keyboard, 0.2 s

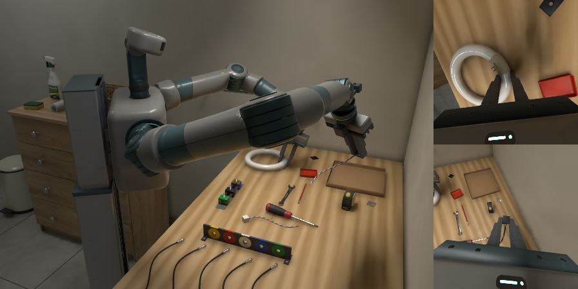R 436 492 1061, 45 83 33, 59 0 -81, 19. L 309 784 1578, -22 97 12, 86 25 -44, 29. Base. Camera 1553, 0 40 92, 100 1 0

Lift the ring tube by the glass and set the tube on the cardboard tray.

R> a4 w7 i1 e1 j2 x19 L> d1 r19 w1 x29
